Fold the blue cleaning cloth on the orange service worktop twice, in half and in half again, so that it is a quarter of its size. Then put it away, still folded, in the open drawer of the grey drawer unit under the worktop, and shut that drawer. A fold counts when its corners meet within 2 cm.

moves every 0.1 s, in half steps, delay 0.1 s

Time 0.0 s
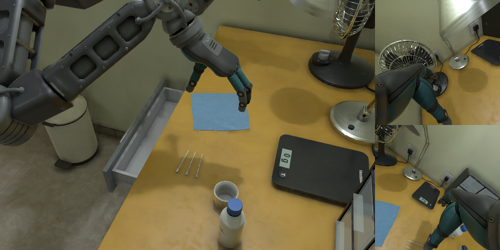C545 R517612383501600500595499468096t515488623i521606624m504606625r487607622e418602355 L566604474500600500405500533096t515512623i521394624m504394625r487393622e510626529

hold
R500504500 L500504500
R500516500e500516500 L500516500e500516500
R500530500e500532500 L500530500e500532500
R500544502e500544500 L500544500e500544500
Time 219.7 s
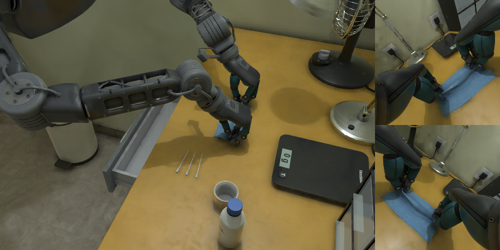C545 R532661401503600507600498491000t515538625i522550626m505549626r487547622e417617380 L539662430499600492409502542000t514461625i523449626m504454624r487453622e500628534

R498510500491502502500 L502510500507508497500
R498510500493504503500 L503510503507508497500
R496510499m500495498
hold
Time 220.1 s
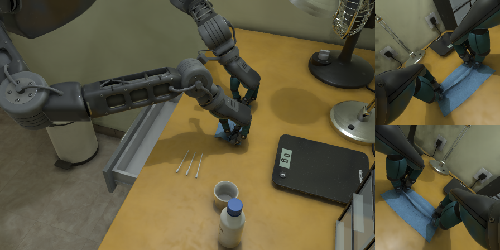C545 R532662401502600502599499489000t515538625i522550626m505549626r487547622e418616380 L540663430500600497412501547000t514461625i523449626m504454624r487453622e501627533

hold
Lt501502500
hold
hold
Lt501502499
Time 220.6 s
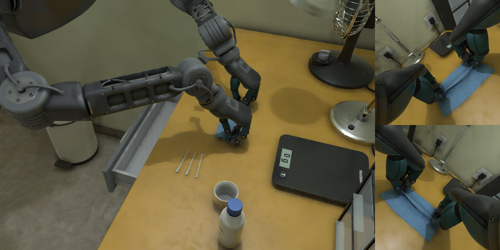C545 R532662401502600502599499489000t515538625i522550626m504549626r487547622e418616380 L540663430500600497412501547000t514463625i522450626m504455624r487453622e501627533

hold
Lt501502499
Lt500505500
Lt500506500
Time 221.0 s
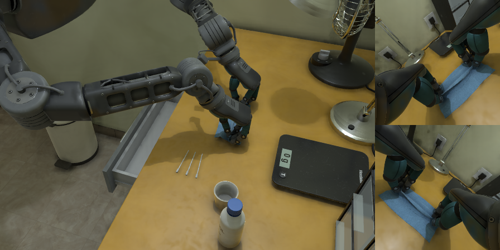C545 R532662401502600502599499489000t515538625i522550626m504549626r487547622e418616380 L540664430500600497412501547000t514467624i522453625m504456623r487453622e501628533

Lt500507500
Lt499507501
Lt498508500
Lt498508500
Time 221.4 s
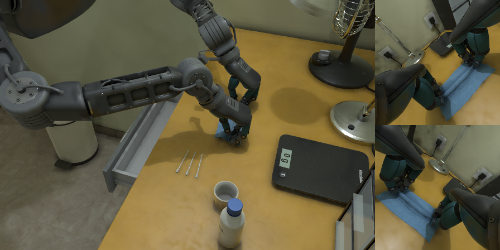C545 R532662401502600502599499489000t515538625i522550626m504549626r487547622e418616380 L540664430500600498412501547001t514473624i521457623m504455623r487453622e501627533

hold
L498504501
Lt499503500
Lt499501500
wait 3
Lt497511500i500494502m500493500r501494500
hold
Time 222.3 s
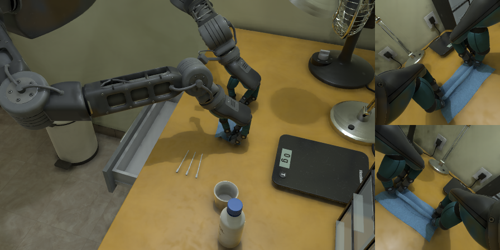C545 R532662401502600502599499489000t515537625i522550626m504549626r487547622e418616380 L540664431500600498412501547005t514477624i520459622m504455623r487453622e501627533

Li500494502m500495500r500494500
Li500494502m500500499r500499498
Lr500501498
Lr500503497
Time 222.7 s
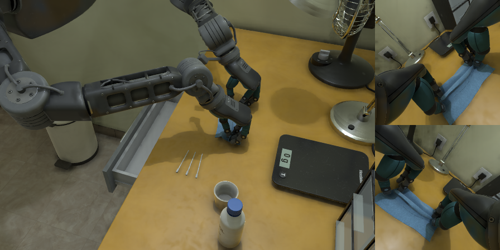C545 R532662401502600502599499489000t515537625i522550626m504549626r487547622e418616380 L540664431500600498412501547018t512486624i520456623m504450622r488449619e501628533

Li501494502
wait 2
Li500494502
L498494501
L498486501i500494502
Li501494502
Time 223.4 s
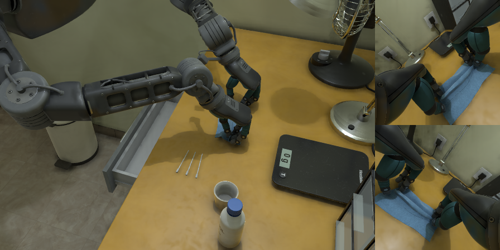C545 R532662401502600502599499489000t515538625i522550626m504549626r487547622e418616380 L540664431500600498412501547021t512487624i520453625m504450622r488450618e501627533

Li501494502
R496510499 L498500500i501494502
Li500494501
Li500494501
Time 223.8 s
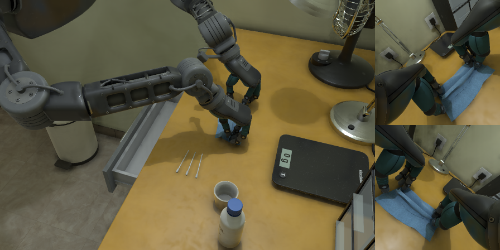C545 R532662401502600502599499489000t515537625i522550626m504549626r487547622e418616380 L540662431500600498412501547026t511488624i521445627m504450622r488450618e501627533

Li500494501
L498500500
Li501494501
Li501494501
Li501494501
hold
Li500494501
L496500501t504484501i499495498m500486503r500487503
L495498503498500501500t504484500i500491499
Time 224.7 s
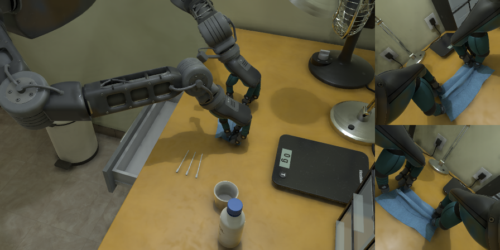C545 R532662401502600502599499489000t515537625i522550626m504549626r487547622e418616380 L540662431500600498412501547028t511488624i521441628m504449622r488450618e501627533

L493498503496498501500i500492499m500487502r500489502
L493498504496498501500i500495499r500493501
L493500503496498501500
hold
